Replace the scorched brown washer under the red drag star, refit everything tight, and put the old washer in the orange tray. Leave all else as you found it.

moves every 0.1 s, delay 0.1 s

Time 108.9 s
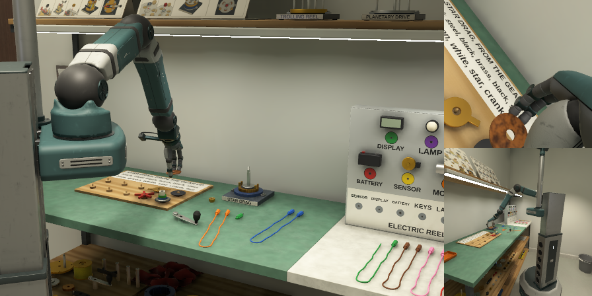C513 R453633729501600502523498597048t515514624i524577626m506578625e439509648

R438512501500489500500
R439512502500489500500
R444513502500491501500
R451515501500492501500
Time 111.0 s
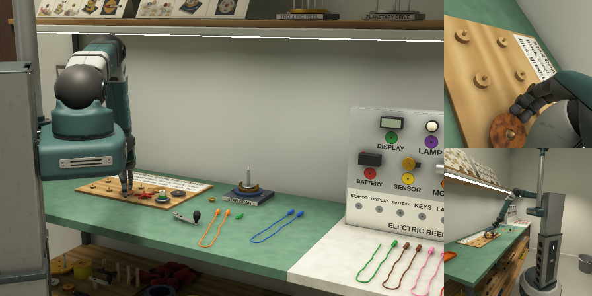C513 R413650730500600502499498600056t514510625i524581626m506582625e418523654

Ri500503500
R501499500i500500499
R501491500
R503482499500501500500t500499500i500501500m500501500
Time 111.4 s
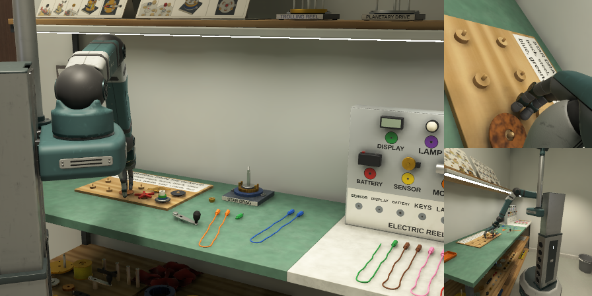C513 R414650730500600502499498600062t515508625i524585626m507585625e418523654

R514475499500503500500i500501500
R528474498500505500500
R544480498500508500500
R557488497500510500500
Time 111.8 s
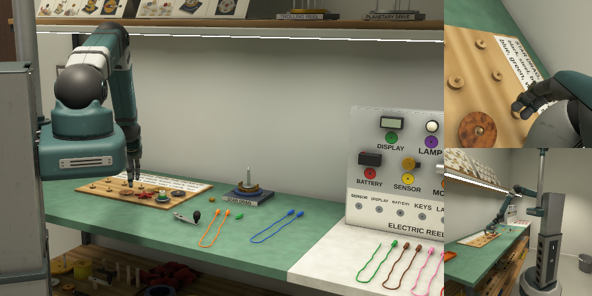C513 R422640730500600502505498600064t515507625i524586625m507586625e421514652

R562492496500511500500
R562494496500511500500
R556500496500510500500
R548508497500508500500
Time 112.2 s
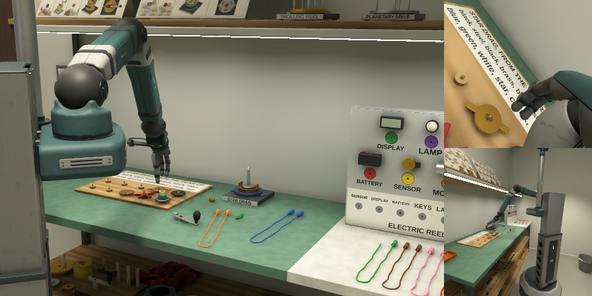C513 R448637728500600502521498598064t515507625i524586625m507586625e434511650

R532515498500505499500
R517517499
R507511499
hold
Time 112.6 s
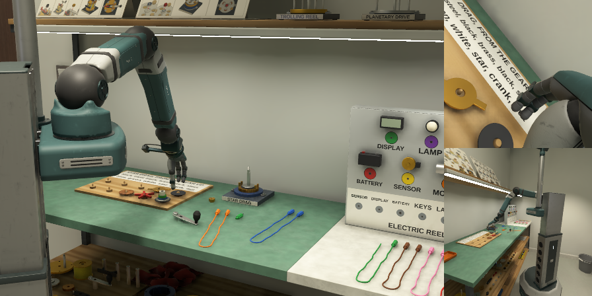C513 R459643728501600502527498596064t515507625i524586625m507586625e441517650

hold
hold
R500505500
R500510501
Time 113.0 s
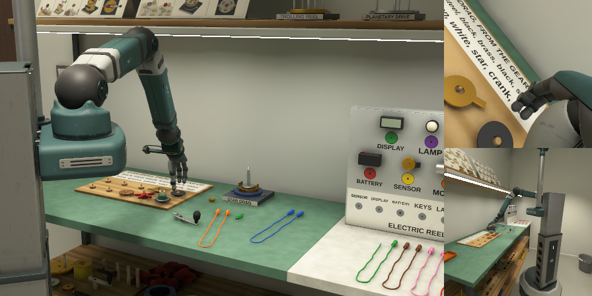C513 R460643727501600502527498596064t515507625i524586625m507586625e442518650

R501512501
R501513500
R500512500
R500510500t500504500i500495500m500495500
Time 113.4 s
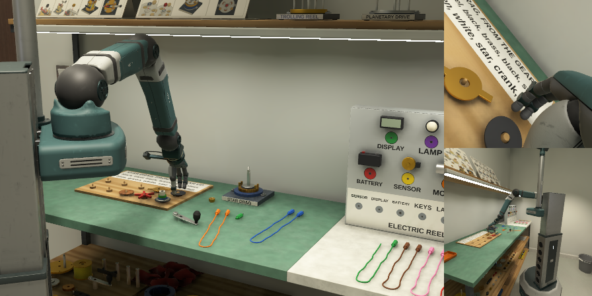C513 R460649728501600502527498596064t515507625i524586625m507586625e442523651

R500506499
R500502500t500504500i500495500m500495500
Rt500504500i500495500m500495500
Rt500504500i500495500m500495500
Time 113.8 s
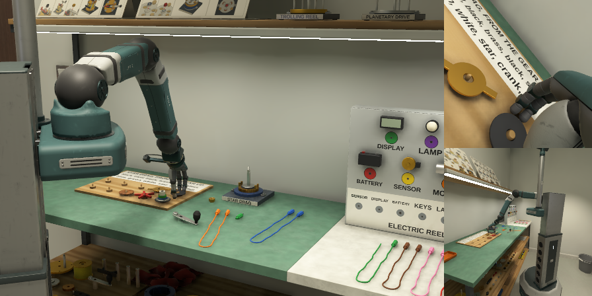C513 R460651728501600502527498596056t515510625i524581625m506581625e442525651

Rt500504500i500495500m500495500
Rt500504500i500495500m500495500
Rt500505500i500495500m500495500
Rt500502500i500499500m500499500
Rt500507500i499498500m500498499
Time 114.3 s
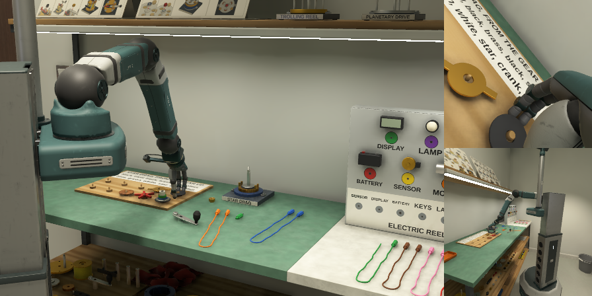C513 R460651728501600502527498596049t515511625i524575626m506575626e442525651

R500499499
R500494499t500508499i499496499m500496499
R501488500500501500500m500495499
R503481500
R507477499500501500500
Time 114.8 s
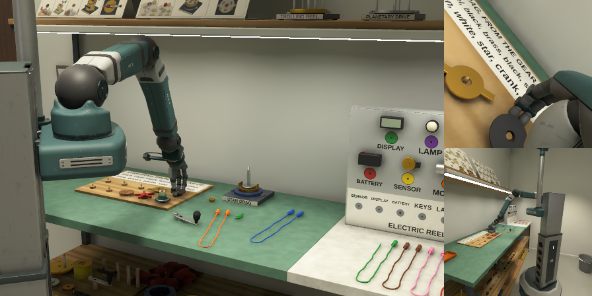C513 R460648728501600502528498596048t515512624i524575625m506575625e442523651

R521474500500504500500
R536474500500506500500
R548475500500508500500
R554476500500509500500
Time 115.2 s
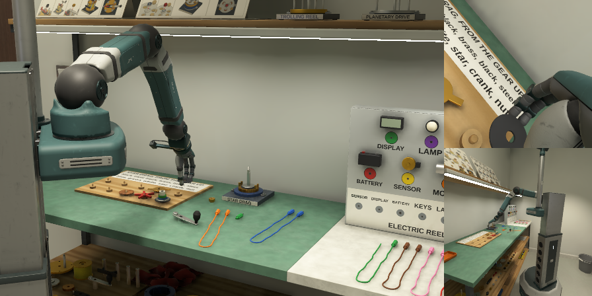C513 R469638728501600502533498594048t515512624i524575625m506575625e445515648

R556478500500508500500
R557478499499508500500
R558479499500508500500
R558482499500508500500
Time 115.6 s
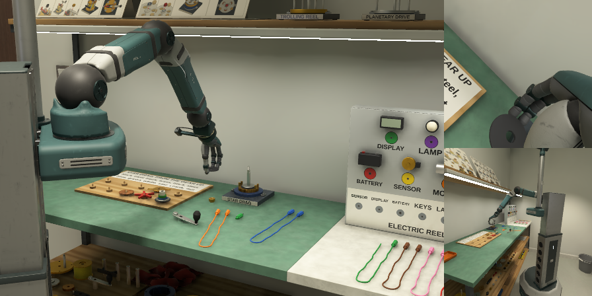C513 R493628728500600501545499589048t515512624i524575625m506575625e455513643

R555489498500507500500
R549496499500506499500
R537501499501505499500
R523504499
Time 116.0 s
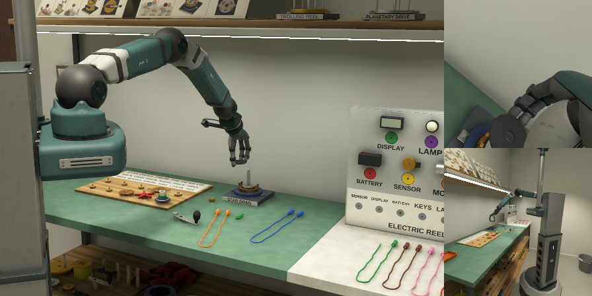C513 R516622728501600501554499584048t515512624i524575625m506575625e464519640

R512503499500501500500
R504501499500501500500
hold
hold
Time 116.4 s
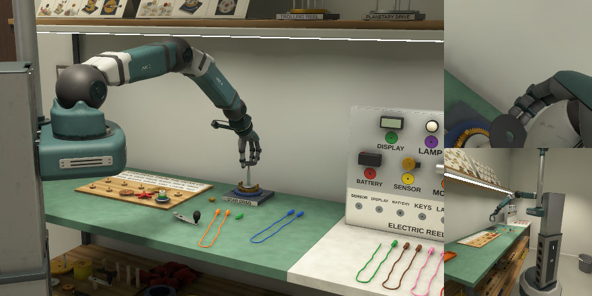C513 R522624728501600501557499582048t515512624i524575625m506575625e466524640

R500503501
R501506501
R500508501
R500510500
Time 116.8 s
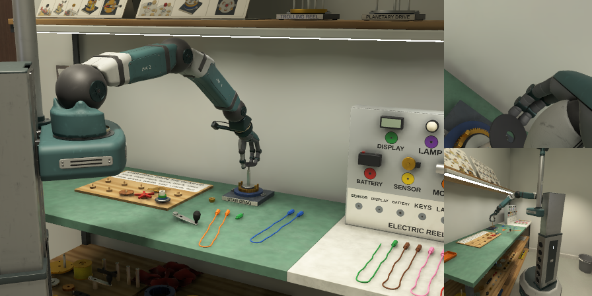C513 R522625728501600502557498582048t515512624i524575625m506575625e467525640

R500511500
R500510500
R499508499
R499505499
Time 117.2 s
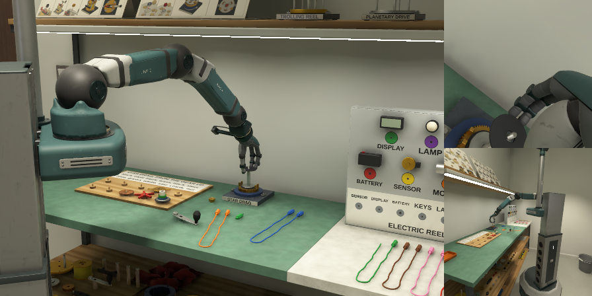C513 R522629728501600502557498582048t515512624i524575625m506575625e467529640

R499503500
R500502500
R501502500
hold
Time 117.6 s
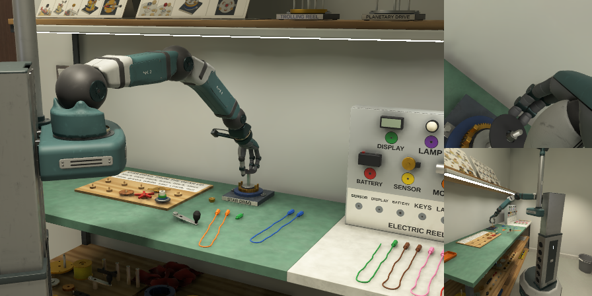C513 R522631728501600502557498582048t515512624i524575625m506575625e467530640

R501501500
R500502500
R500503500
R499504500
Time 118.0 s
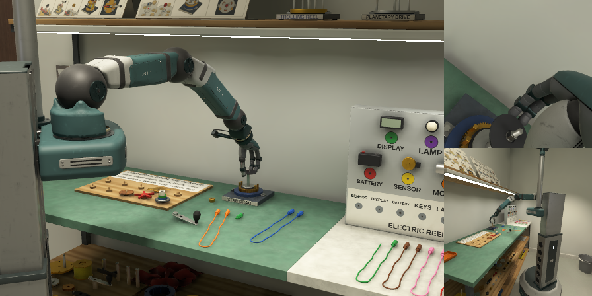C513 R522632728501600502557498582048t515512624i524575625m506575625e467531640

R499508499
R500512499
R500515500
R500515500
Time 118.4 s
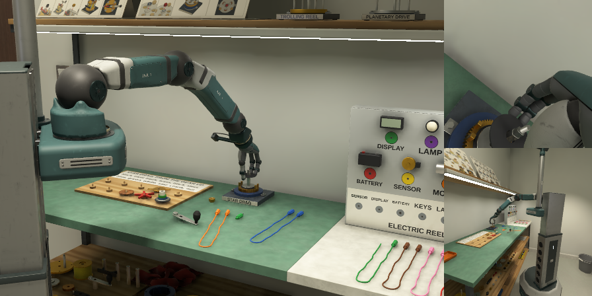C513 R522635728501600502557498582048t515512624i524575625m506575625e467534641

R500514500
R500514500
R500510500
R500505500t501506500i500498500m500497499
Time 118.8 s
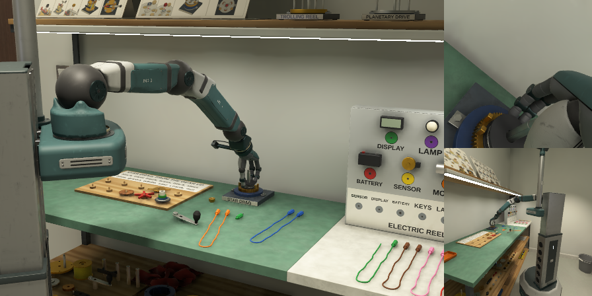C513 R522642728501600502557498582048t515512624i524575625m506575625e467541641

Rt500502500i500499500m500499500
Rt500499500i500501500m500501500
Rt500497500i500503500m500503500
Rt500495500i500505500m500506500
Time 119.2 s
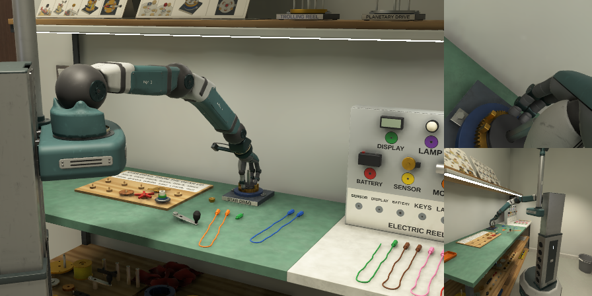C513 R522643728501600502557498582049t515511624i524575625m506575625e467542641

Rt500495500i500508500m500510500
Rm500510500
Rt500499500m500505500
R500498500m500501500
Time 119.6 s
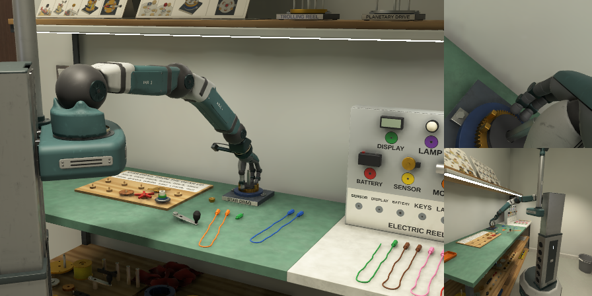C513 R522643728501600502557498582063t515506624i524583625m506585625e467542641

R500491500t501503500m500498500
R499482500
R493472500500499500500
R484466502500497500500t500501500i500499500
